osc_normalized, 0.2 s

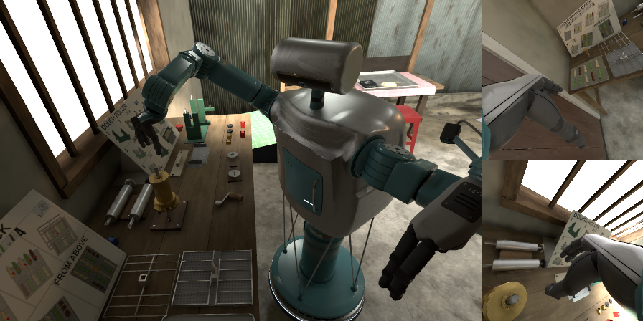R 572 -240 236, 0 0 -100, 34 -94 0, 66, tips 15 6 125, 21 87 126, 3 87 126. L 328 440 306, 0 0 -100, -100 0 0, 96, tips 15 12 123, 21 -106 124, 4 -106 125. Base. Camera 631 523 642, -36 -74 -56, -88 47 -6

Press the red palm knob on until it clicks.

[-0.047, -0.298, -0.029, 0.000, 0.003, 0.083, -0.36, 0.000, 0.000, 0.000, 0.000, 0.000, 0.000, 0.000, 0.000, 0.000, 0.000, 0.000, 0.000, 0.000, 0.000, 0.000, -1.00, 0.000, 0.000, 0.000, 0.000, 0.000, 0.000, 0.000, 0.000, 0.000, 0.000, 0.000, 0.000]
